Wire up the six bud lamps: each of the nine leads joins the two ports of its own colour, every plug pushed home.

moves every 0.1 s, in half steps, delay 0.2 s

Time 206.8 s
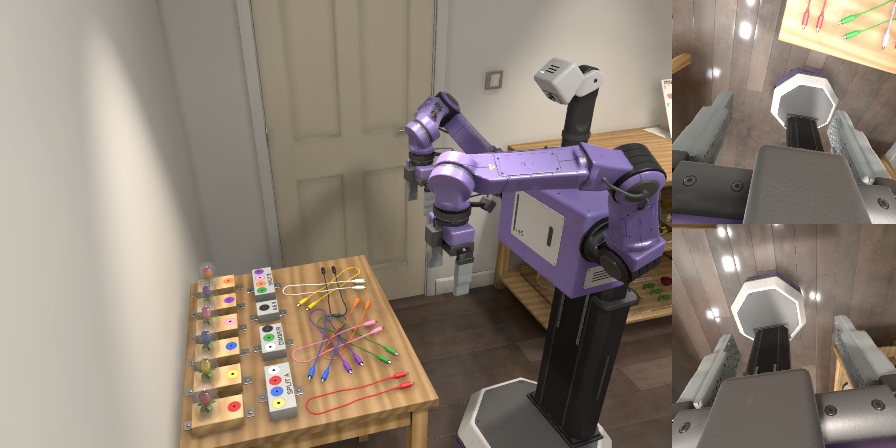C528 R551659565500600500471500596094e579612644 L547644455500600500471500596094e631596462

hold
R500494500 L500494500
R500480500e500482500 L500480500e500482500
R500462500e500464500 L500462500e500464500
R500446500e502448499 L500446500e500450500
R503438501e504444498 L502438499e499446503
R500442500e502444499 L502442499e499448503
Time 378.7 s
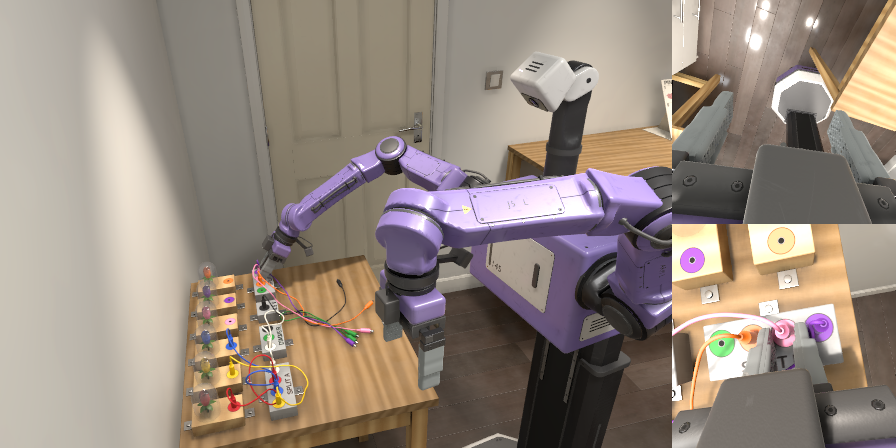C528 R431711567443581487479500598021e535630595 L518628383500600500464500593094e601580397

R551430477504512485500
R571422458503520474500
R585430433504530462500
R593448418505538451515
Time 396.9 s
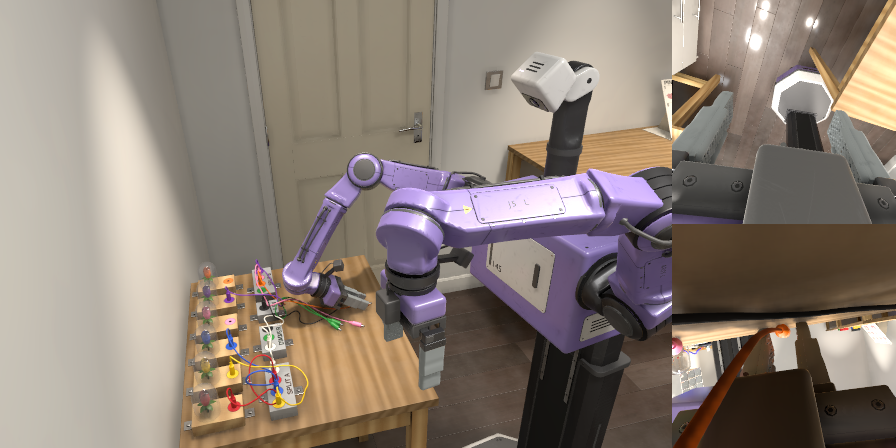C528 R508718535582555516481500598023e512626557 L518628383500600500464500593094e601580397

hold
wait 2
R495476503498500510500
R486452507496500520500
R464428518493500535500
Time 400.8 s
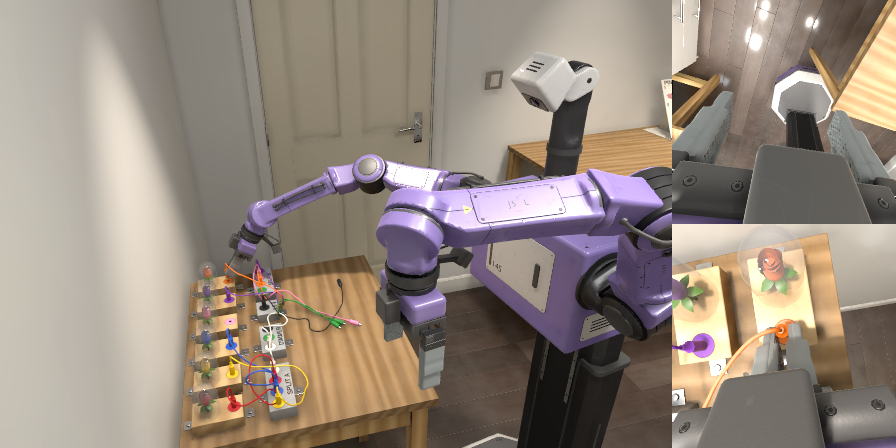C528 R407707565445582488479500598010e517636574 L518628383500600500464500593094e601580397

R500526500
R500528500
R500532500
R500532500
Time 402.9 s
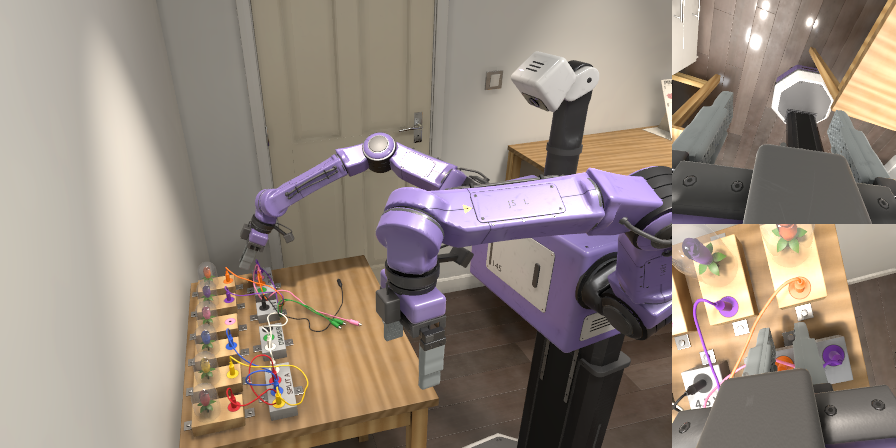C528 R425695558458591494490502599035e525619581 L519628383500600500464500593094e601580397

R630490433501530439500
R629494431497528436500e493472463
R626498430495528436500e487484464
R624500429492528435500e483494466
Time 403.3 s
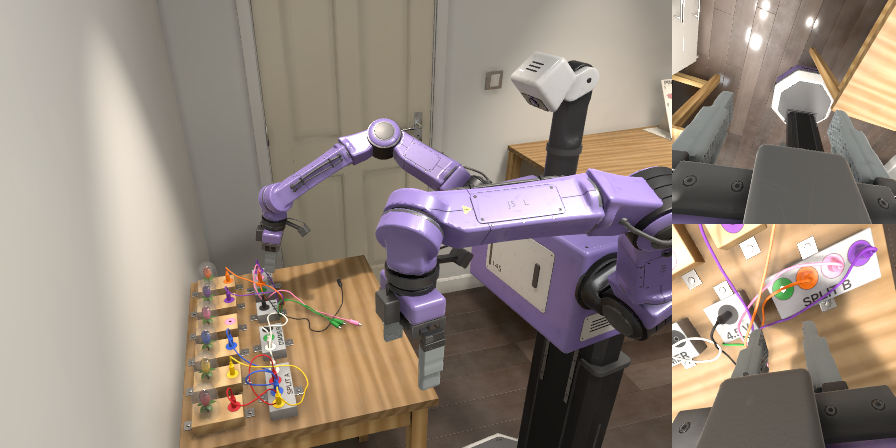C528 R447693547491600499508501600036e526610575 L518628383500600500464500593094e601580397

R622506430489526434500e483500470
R620510431487526433500e481510476
R618512432482526433500e480518483
R614516432480526432500e479530490
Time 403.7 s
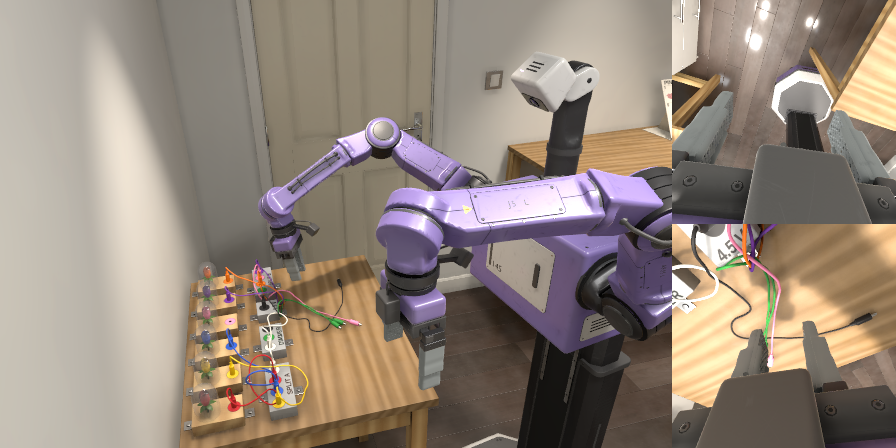C528 R468694535527596492524501597036e524609571 L518628383500600500464500593094e601580397

R613524435476526434500
R607532438474524435500
R595546444475522441500
R581556451476520447500
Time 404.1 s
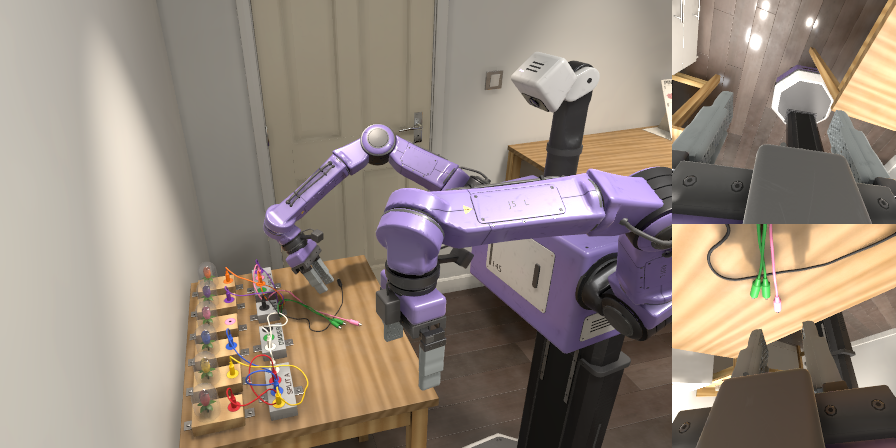C528 R487698523558577474539501592036e521615570 L518628383500600500464500593094e601580397

R556564465480518461500
R534562479485512474500
R516544492491508487500
hold
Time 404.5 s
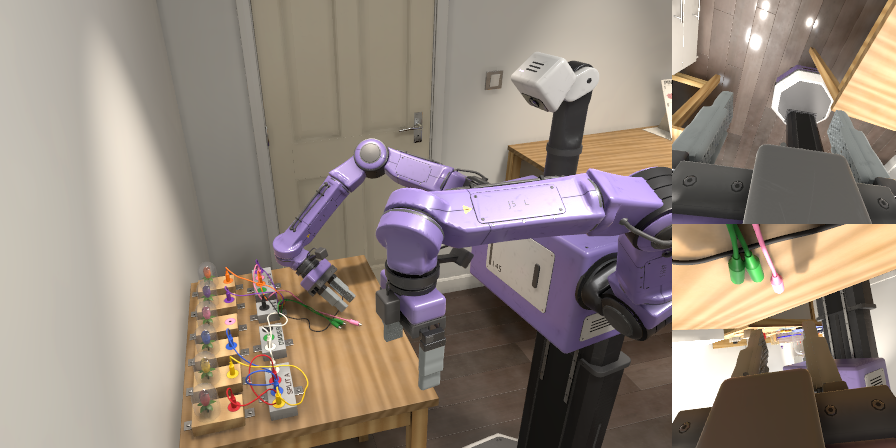C528 R498708516572556460548501587036e517625569 L518628383500600500464500593094e601580397

R502506499
hold
hold
R503508496503500501488
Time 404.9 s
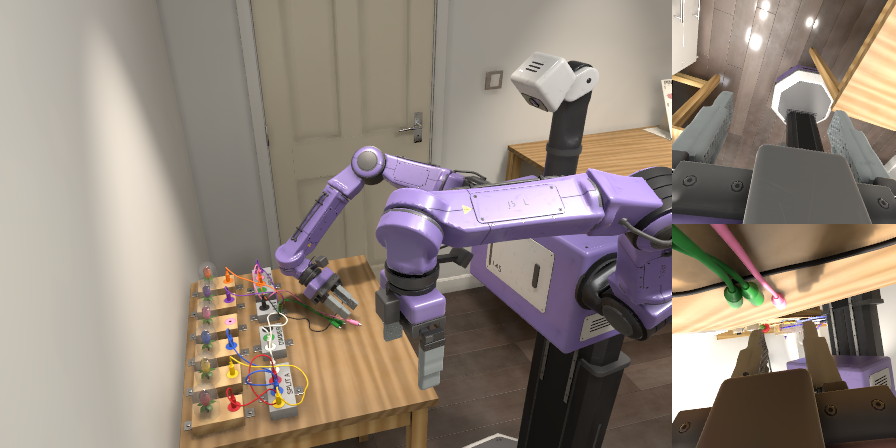C528 R499710516573554457550501587036e516627569 L518628383500600500464500593094e601580397

R506518495
R511528495503498501500
R509534496
R507532496
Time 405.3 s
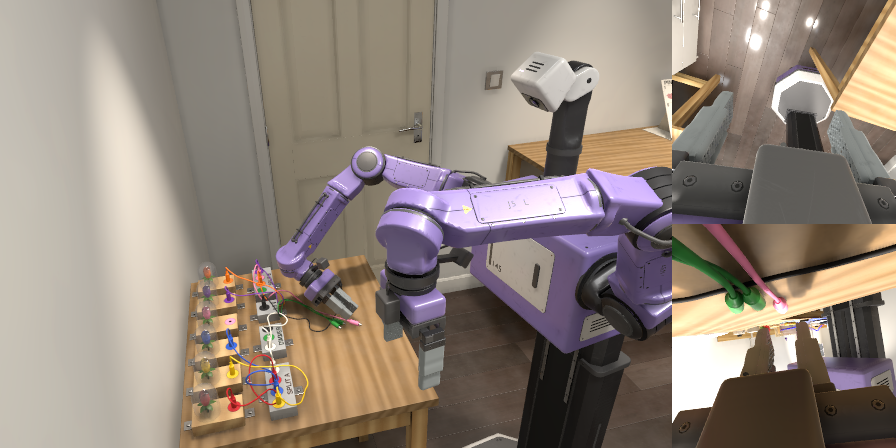C528 R500713516573554458550500587024e516628568 L518628383500600500464500593094e601580397

R504526498501500502500
R502516499
hold
R500502500
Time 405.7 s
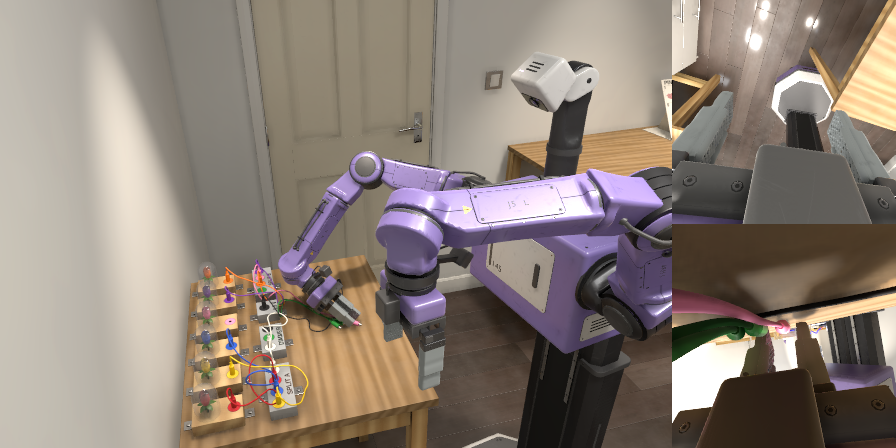C528 R501718515573555459549500587024e515630567 L518628383500600500464500593094e601580397

hold
R500500500500500500476
hold
hold
hold
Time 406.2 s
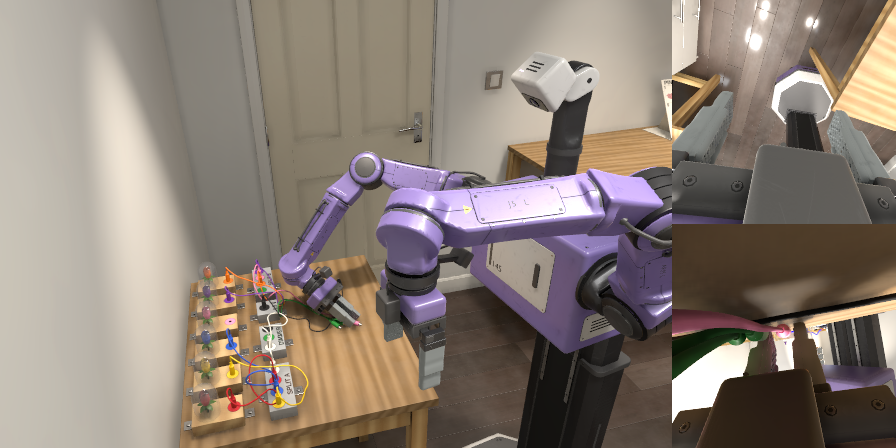C528 R501718515573555459549500587010e515630567 L518628383500600500464500593094e601580397

hold
hold
R496476500504498509500e509480513
R487452502512498519500
R470428506519494533500
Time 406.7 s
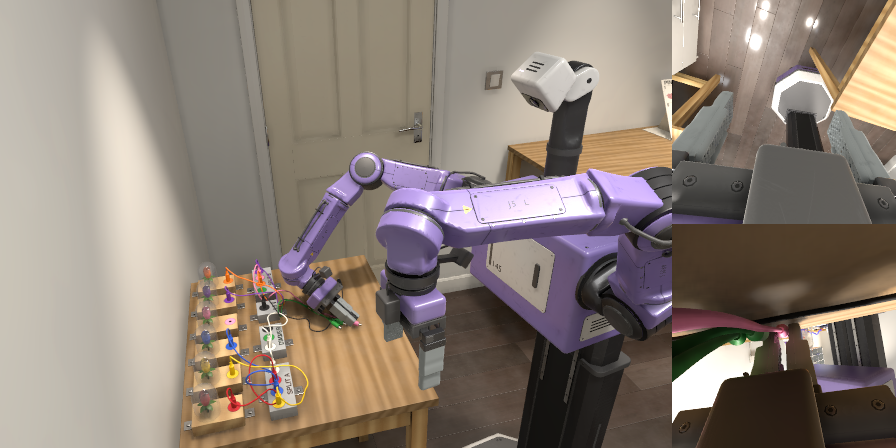C528 R500717515572556459549500587010e515629567 L518628383500600500464500593094e601580397

R452420511524492544500
R429422515527490554500
R411430518529488559500
R400438519529488564500
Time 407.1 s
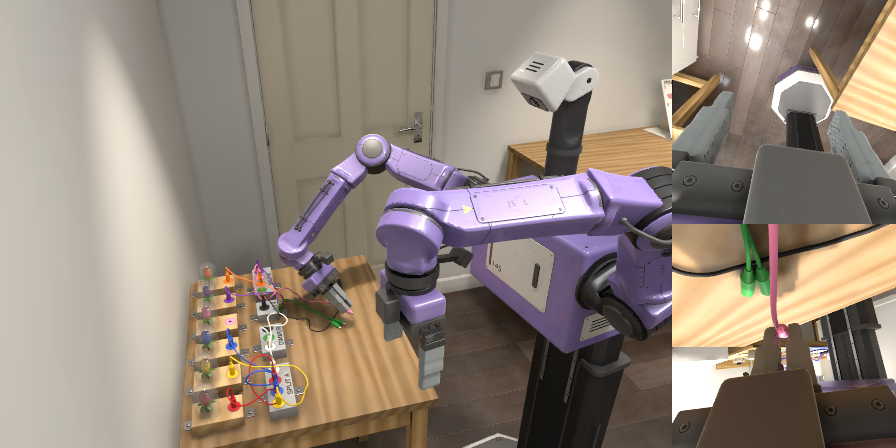C528 R493705517558576470546500589010e520615569 L519628383500600500464500593094e601580397

R396446516529488566500e527434473
R394452512529488566500e524444472
R394456508527486567500
R393462504525486568500
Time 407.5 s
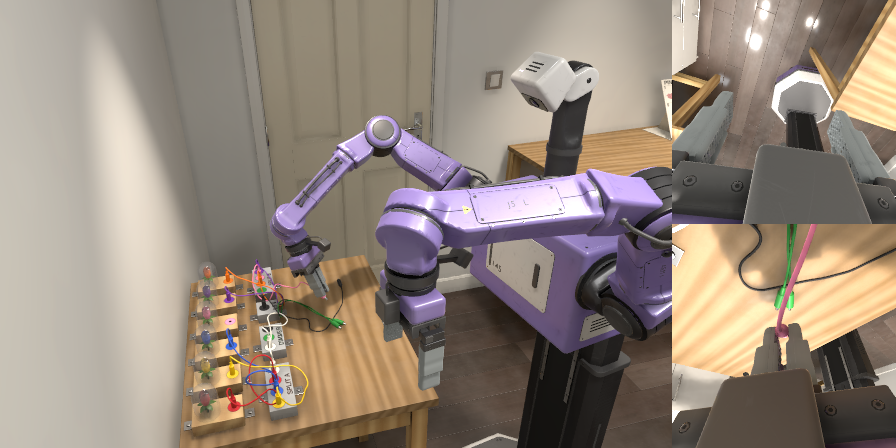C528 R478696520531594486540500592010e524605566 L518628383500600500464500593094e601580397

R391466501523486569500
R387472498522486567500
R384478495520488566500e504478445
R377484490517488561500e490496440
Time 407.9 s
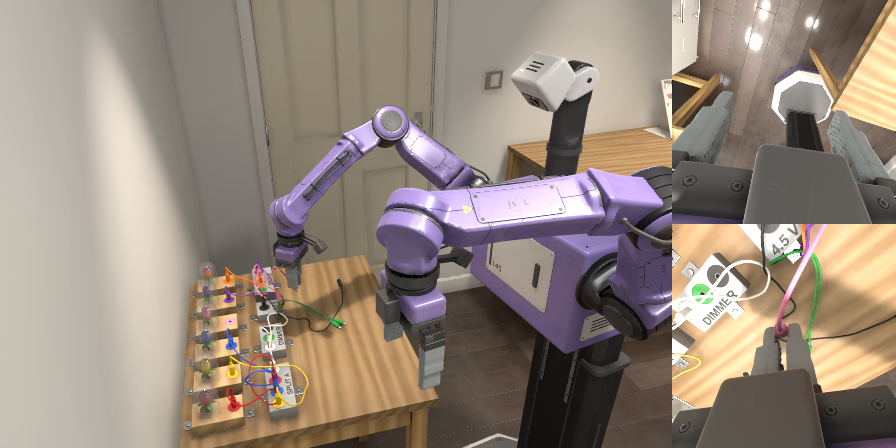C528 R459689521492600502533500595010e527597560 L518628383500600500464500593094e601580397

R369496485513488554500e474516435
R364516478511490544500e456542430
R369540476508492534500
R391570478505494524500
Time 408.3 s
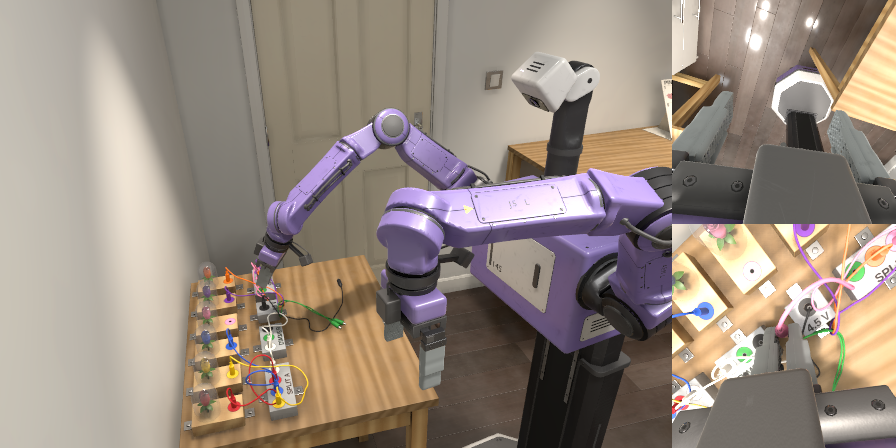C528 R435687519456589511525501597010e524597547 L519628383500600500464500593094e601580397

R420590482504496516500
R450592489
R473580495
R488552499
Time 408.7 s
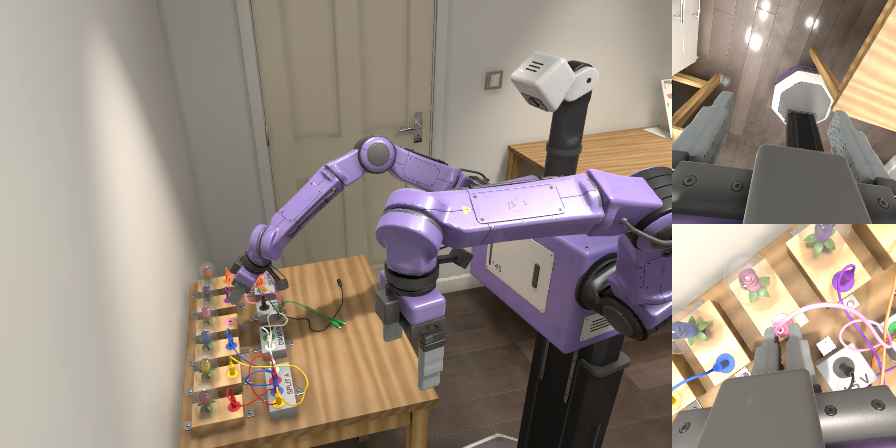C528 R419699515446583512522500597010e516611537 L518628383500600500464500593094e601580397

R497528499
hold
hold
hold
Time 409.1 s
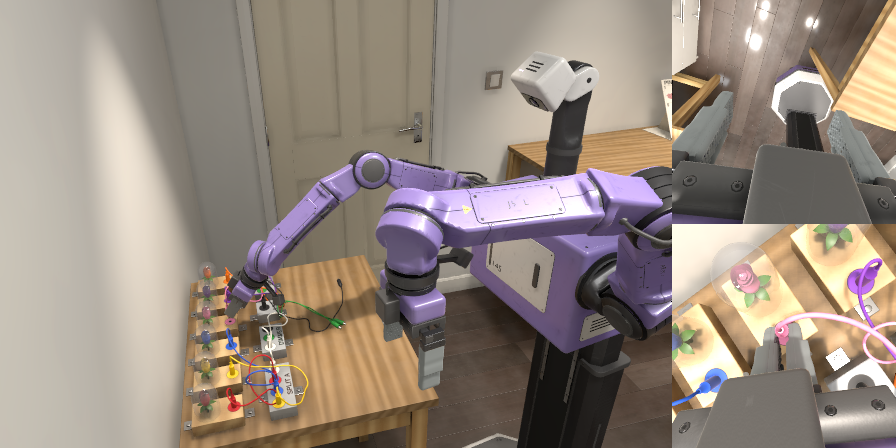C528 R417706515445583512522501597010e514616535 L518628383500600500464500593094e601580397

R501508502501500502500
R501514502500500504500
R500518500
R500518500
R500522500
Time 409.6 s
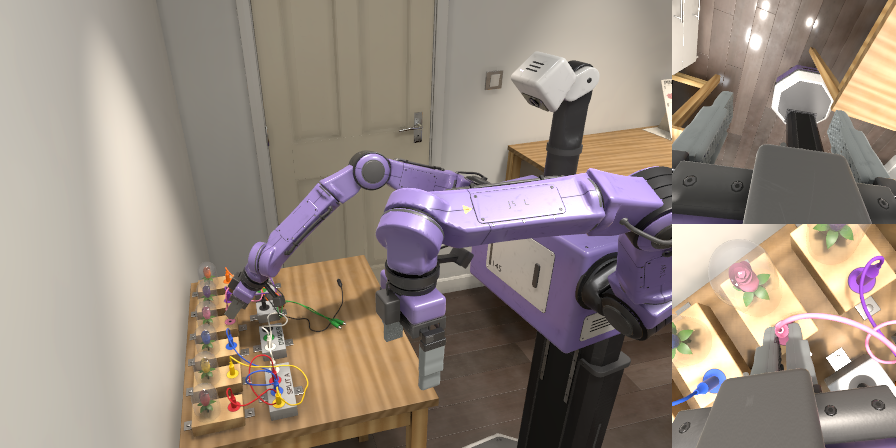C528 R417707515444582512522501597010e514616534 L518628383500600500464500593094e601580397

R500526500e493518499
R500530500
R500534500
R498534501
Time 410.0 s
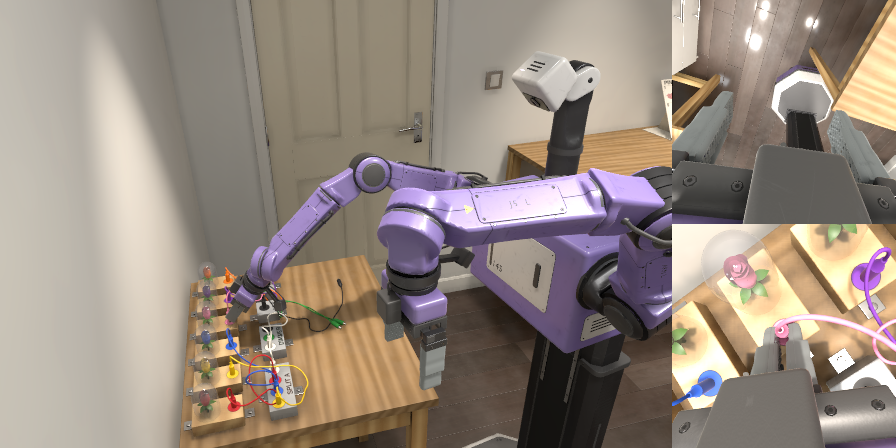C528 R417709515443581512522501597010e513618533 L519628383499600500464500593094e601579397

hold
hold
hold
hold
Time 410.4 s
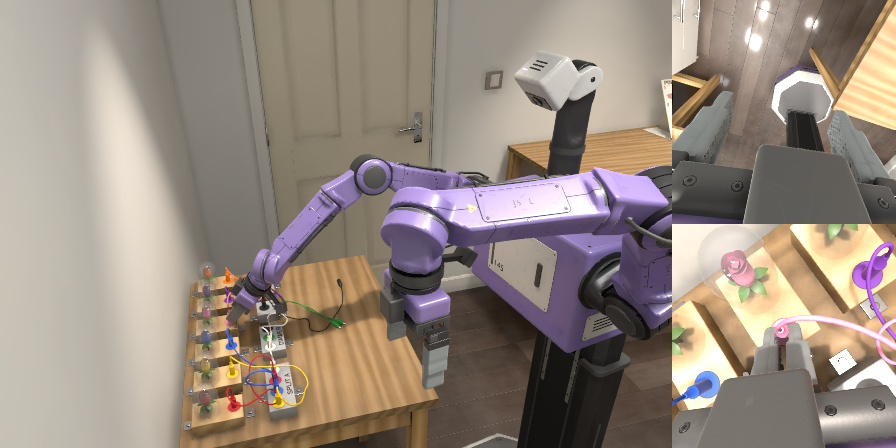C528 R417711515442580512522501597010e513619532 L519628383499600500464500593094e601580397

R500510500499500498500
R500500500498500501511
R500498500
R500494500
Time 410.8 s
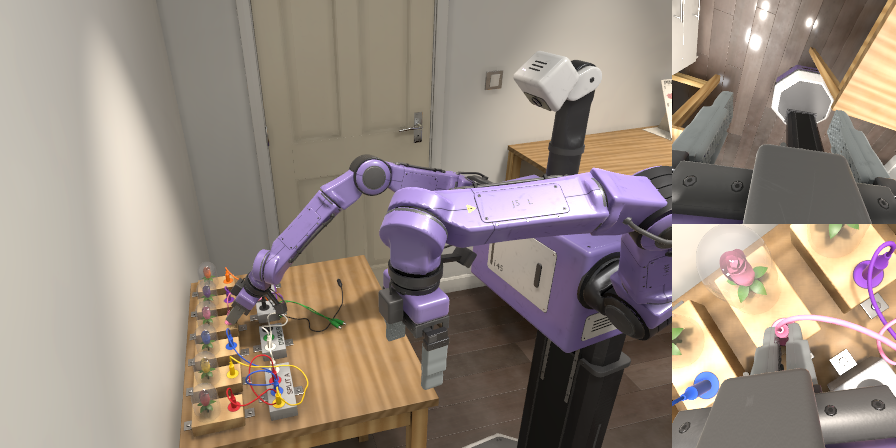C528 R417711515442581512522501597021e513618532 L519628383500600500464500593094e601580397

hold
R504492500
R514474497499502498500
R528452497499504494500
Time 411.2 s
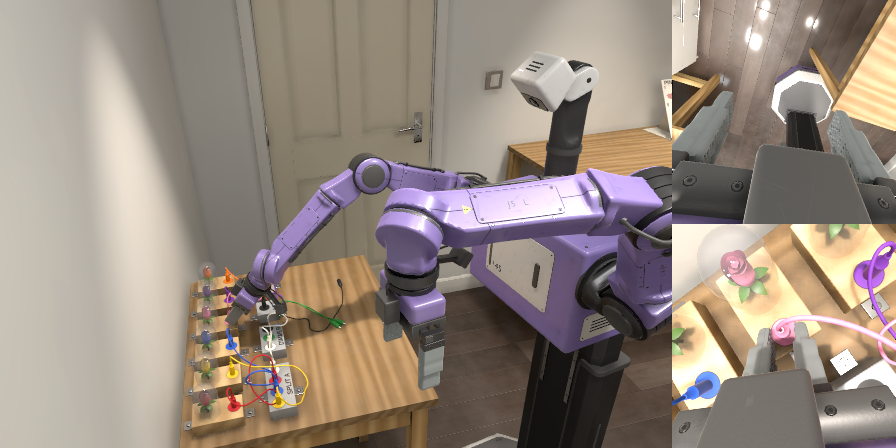C528 R417711515442580512522502597021e513617532 L518628383500600500464500593094e601580397

R554430496496508484500
R579420497492512470500e530434556
R599428497488520457500e526448570
R611446498483524444515
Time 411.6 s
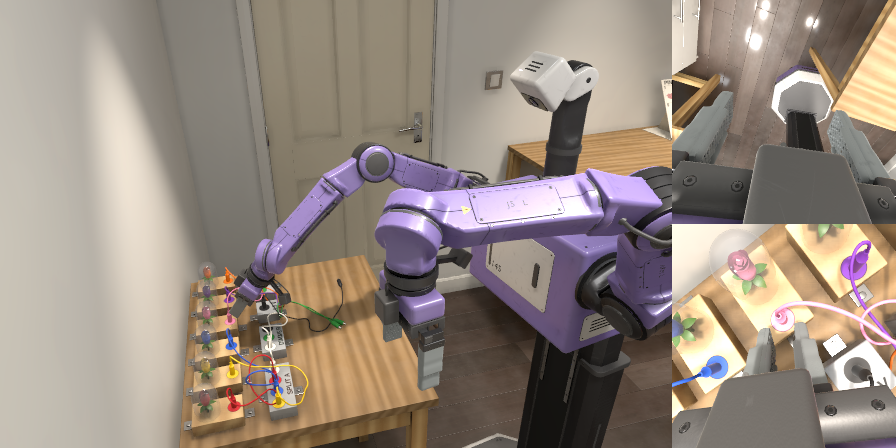C528 R425700514448585512527502596021e518607536 L518628383500600500464500593094e601580397

R614468499478526437500
R612482500473528433500
R608492502469528433500
R606498503467528434500
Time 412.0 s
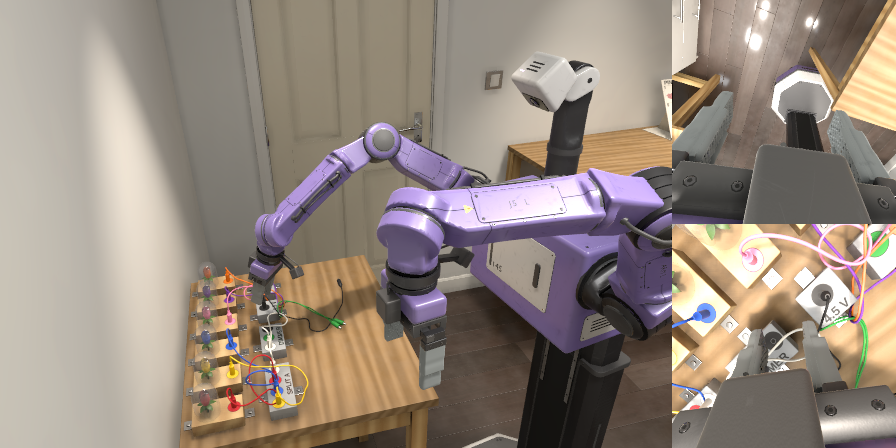C528 R441693514476597508539502592036e520603545 L518628383500600500464500593094e601580397

R602502503463526434500
R599506502461526435500e494542568
R596512504457524436500
R594518505455524437500
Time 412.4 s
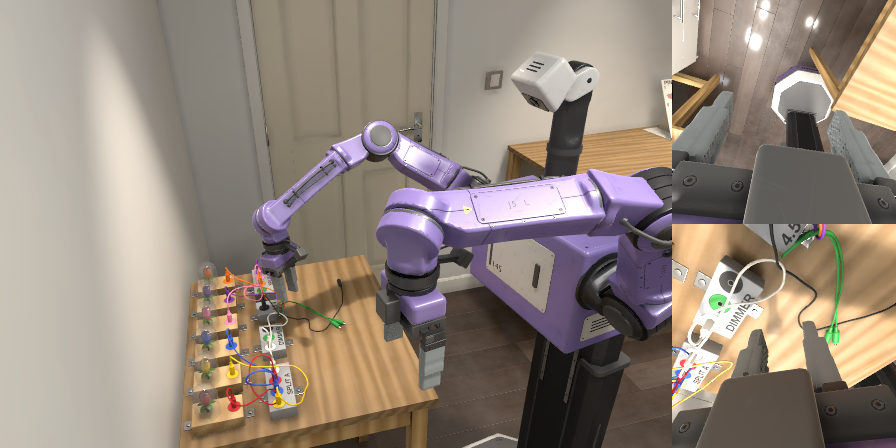C528 R461693515518597486556502583036e520607558 L518628383500600500464500593094e601580397

R589526505452524439500
R585534505451524442500
R574548505454522447500
R563558505458518456500
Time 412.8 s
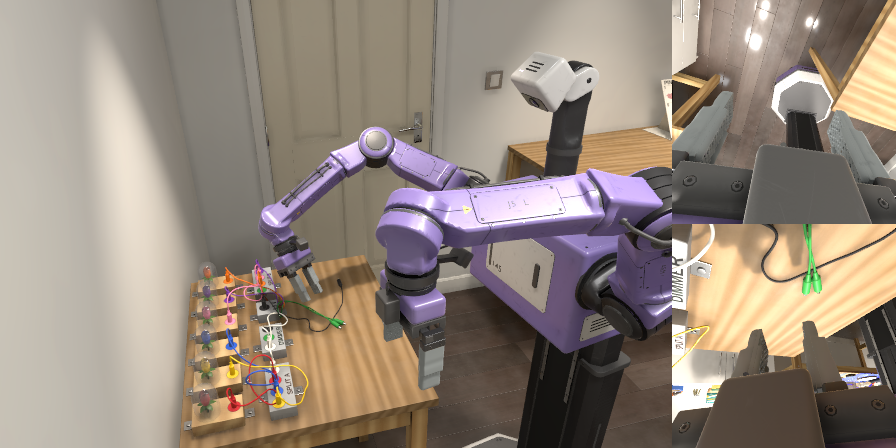C528 R475696515543581460567501574036e520614568 L518628383500600500464500593094e601580397

R542566504469514469500
R526562503479510479500
R512542501
hold
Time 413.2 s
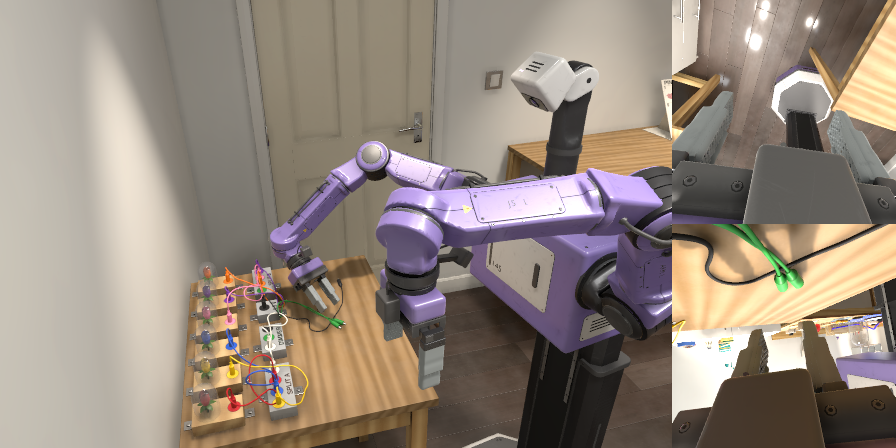C528 R485707516555557439574501567036e520626575 L518628383500600500464500593094e601580397

hold
hold
R499502494496500509486
R498502487492498515500
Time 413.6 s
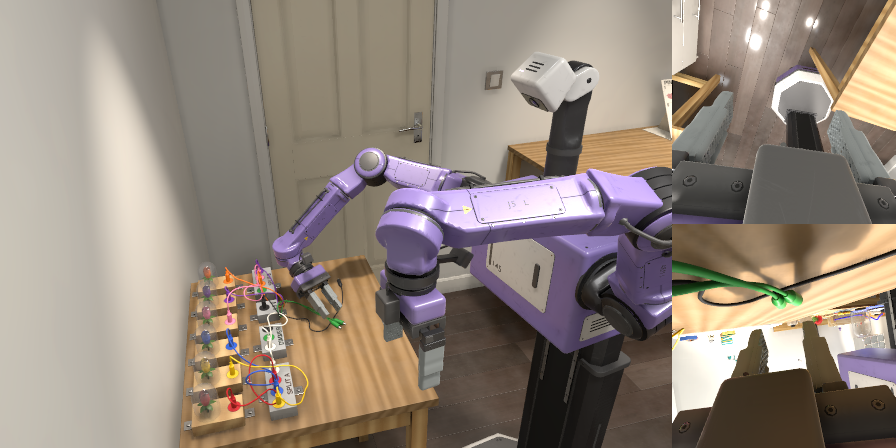C528 R486710516555554436575501566036e519631575 L518628383500600500464500593094e601580397

R497502481489498523500
R496500479485498528500
R496502482478500536500e522512540
R496504487467500541500e530524552
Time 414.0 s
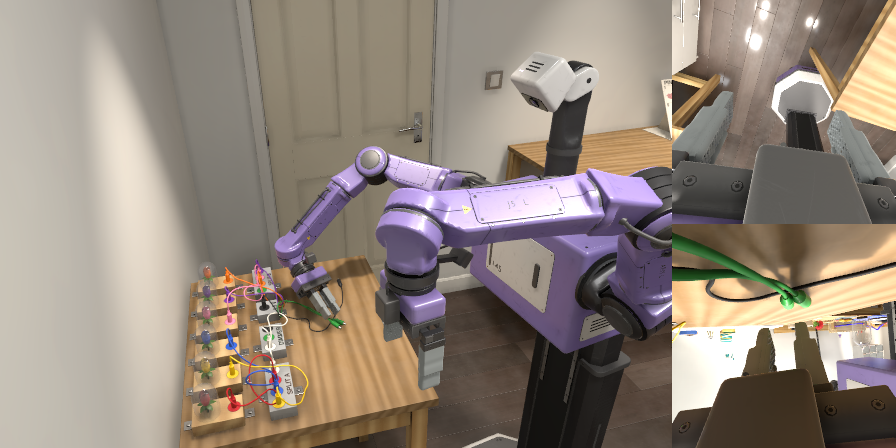C528 R486711513549556433574513566022e520630578 L518628383500600500464500593094e601580397

R497506495463500543500e534528555
R501508502464500540500
R505510506475500526500
R509512509
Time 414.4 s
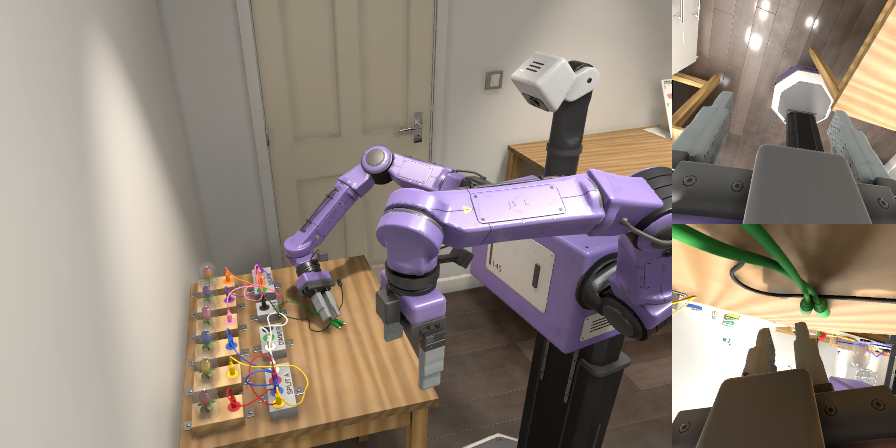C528 R485712511538553424568540562022e524633584 L518628383500600500464500593094e601580397

R512512510
R514514511
R515512513504500498500
R513512513508500494500
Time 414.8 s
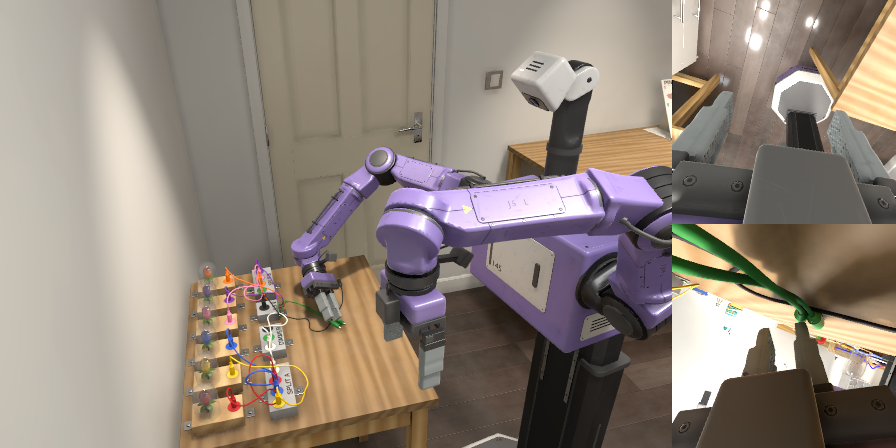C528 R487714513533550420564550558022e528636589 L518628383500600500464500593094e601580397

R512514510518500482500
R506518508528500471500
R502520504537500462500
R498522501539498458500
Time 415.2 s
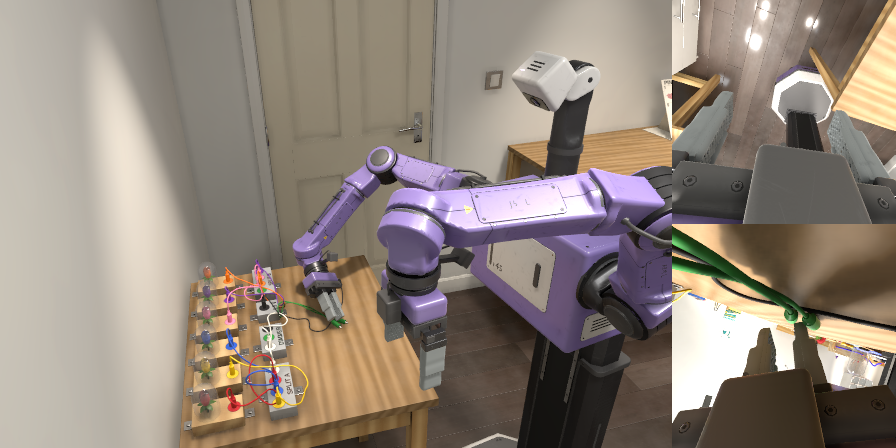C528 R488714514537553423568541561021e527635588 L519628383500600500464500593094e601579397

R497524499541498457500
R497524499539498461500
R498522501529498472500
R501518502516500487478
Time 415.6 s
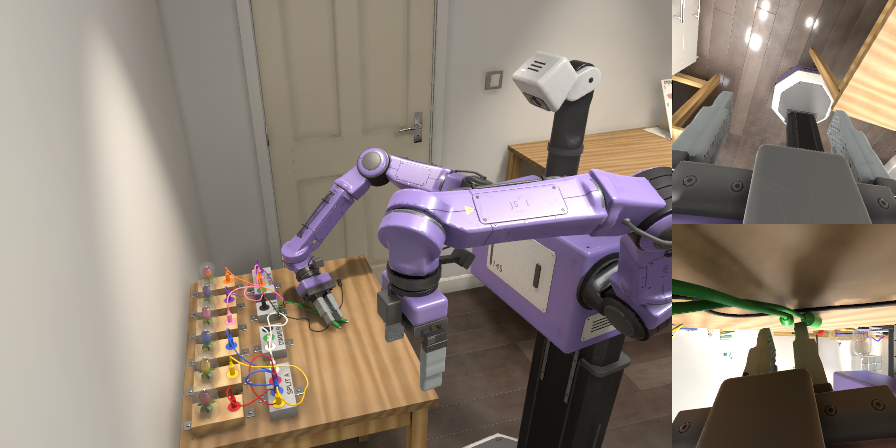C528 R487716513551557435574509566022e519632576 L519628383500600500464500593094e601579397

hold
hold
hold
hold
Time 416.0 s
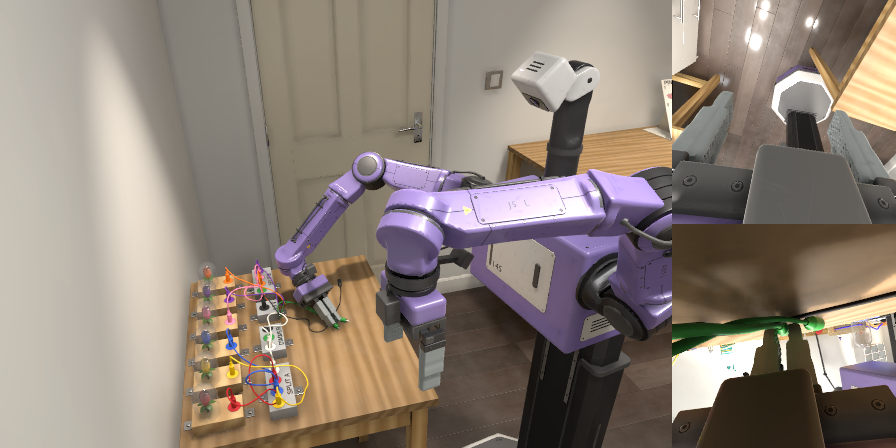C528 R487718513554557438575501566010e517632573 L518628383500600500464500593094e601580397

R500506504502498499500
hold
hold
hold
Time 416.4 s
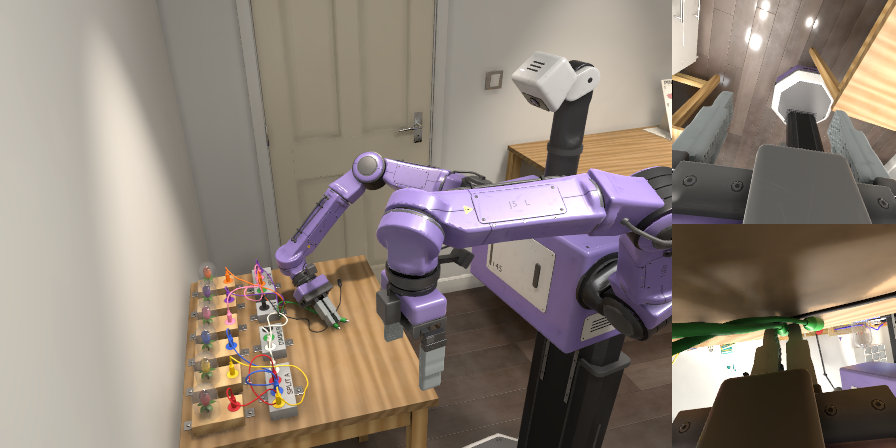C528 R487718513554557439574501567010e517633573 L519628383500600500464500593094e601580397

R498484505510496506500
R494462510518490513500
R483438515527482527500
R477432521533476535500e520420495
R470434529538468544500e523418488
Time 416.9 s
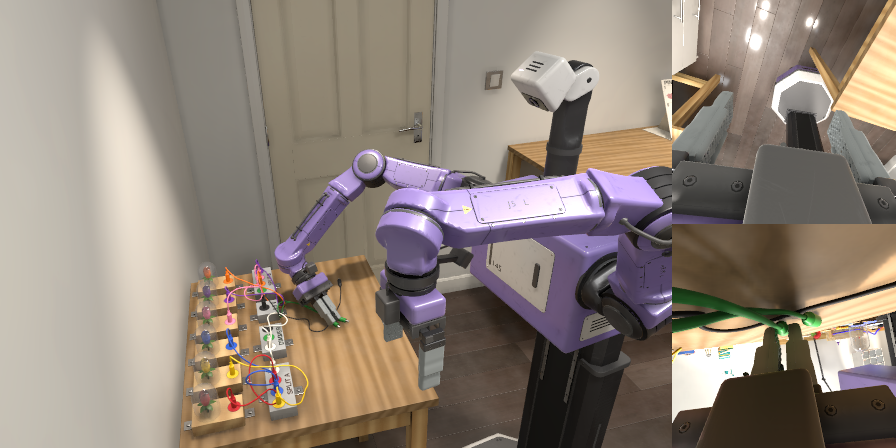C528 R487715514554561442573500568010e518629573 L518628383500600500464500593094e601580397

R464442536540464549500
R458450541538462553500
R457458544534462555500
R454464547530460556500
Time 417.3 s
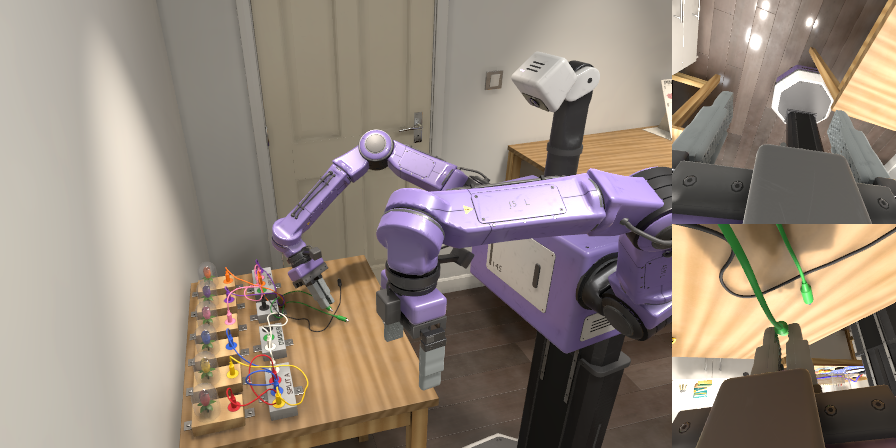C528 R481703519542586469558501581010e523612571 L518628383500600500464500593094e601580397

R453470548529460557500
R447478551525458559500e538460517
R442486554521458559500
R437492558513458558500
